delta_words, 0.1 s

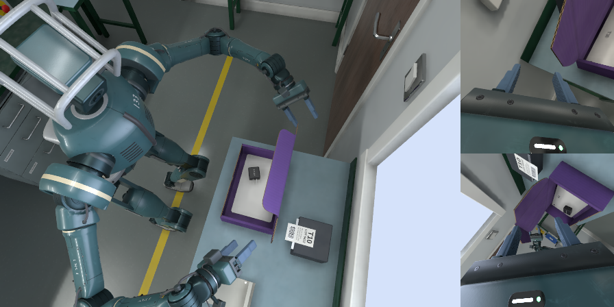R -17 797 81, 61 48 63, -67 73 10, 66. L 203 833 495, 52 59 -62, -77 64 -5, 64. Base. Camera 1024, -6 91 41, 100 6 0

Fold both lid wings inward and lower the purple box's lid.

R right 18 down 9 near 14 cw 8 tipleft 4 L right 0 B500500500
